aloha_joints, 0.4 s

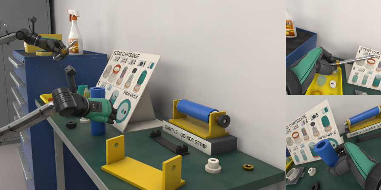R joints 8 18 42 112 72 -73 23, 495 -389 78, 40 78 -48, 89 -46 0, 42, tips 16 17 124, 21 73 125, 4 75 125, -13 74 121, -28 89 109. L joints 74 62 -48 110 69 -44 75, 629 145 243, 23 -78 -59, -97 -22 -8, 0, tips 15 -39 124, 21 -52 125, 4 -52 124, -12 -47 121, -28 -56 109. Torso joints 149. Base. Camera -20 -1241 342, 63 75 -20, 77 -64 0
[1.293, 1.076, -0.845, 1.915, 1.208, -0.760, 1.308, 0.00, 0.015, -0.039, 0.124, 0.021, -0.052, 0.125, 0.004, -0.052, 0.124, -0.012, -0.047, 0.121, -0.028, -0.056, 0.109, 0.131, 0.306, 0.738, 1.962, 1.260, -1.274, 0.395, 0.44, 0.016, 0.017, 0.124, 0.021, 0.073, 0.125, 0.004, 0.075, 0.125, -0.013, 0.074, 0.121, -0.028, 0.089, 0.109, 0.149, 0.000, 0.000, 0.000]

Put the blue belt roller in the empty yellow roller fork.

[1.294, 1.079, -0.844, 1.917, 1.210, -0.761, 1.307, 0.00, 0.018, -0.048, 0.121, 0.021, -0.045, 0.122, 0.004, -0.052, 0.124, -0.012, -0.048, 0.121, -0.027, -0.056, 0.109, 0.140, 0.319, 0.733, 1.984, 1.252, -1.283, 0.433, 0.28, 0.017, 0.047, 0.116, 0.021, 0.057, 0.121, 0.004, 0.066, 0.122, -0.012, 0.069, 0.121, -0.028, 0.089, 0.110, 0.149, 0.000, 0.000, 0.000]
